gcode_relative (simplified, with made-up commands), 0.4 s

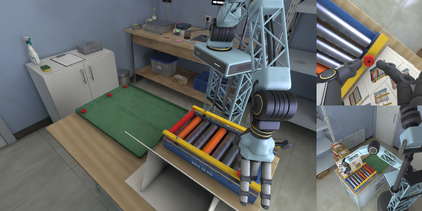R 440 693 145, 4 4 -100, 51 86 5, 33, tips 0 -29 176, 30 124 157, 0 27 178, -30 124 157. Base. Camera 860 930 715, -30 -74 -60, -93 38 0

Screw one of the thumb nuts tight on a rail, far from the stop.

G91 G1 X0.6 Y0.1 Z-7.7 A0.0 B0.0 C40.8 S33.3
